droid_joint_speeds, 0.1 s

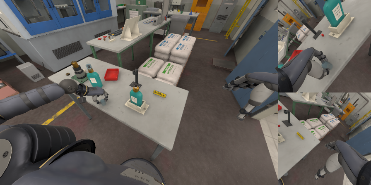R joints 85 56 -47 134 -99 100 -117, 415 -177 1156, 3 9 -100, 98 17 5, 96, tips 15 -12 123, 21 106 124, 4 106 125, -13 107 122, -28 104 102. L joints 110 110 -125 124 82 -44 -12, 368 410 893, 0 0 -100, -90 43 0, 23, tips 15 -28 124, 23 -67 125, 6 -67 125, -10 -40 59, -21 -40 54. Torso joints 687. Camera 122 32 1397, 61 27 -74, 40 -92 0

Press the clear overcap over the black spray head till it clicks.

[0.00, 0.00, 0.00, 0.00, 0.00, 0.00, 0.00, 0.00, 0.000, 0.000, 0.000, 0.000, 0.000, 0.000, 0.000, 0.000, 0.000, 0.000, 0.000, 0.000, 0.000, 0.000, 0.000, 0.00, 0.03, 0.18, 0.05, 0.08, -0.16, 0.00, 0.91, 0.000, -0.009, 0.000, 0.000, 0.000, 0.000, 0.000, 0.000, 0.000, 0.000, 0.000, 0.000, -0.004, -0.008, -0.011, 0.000]
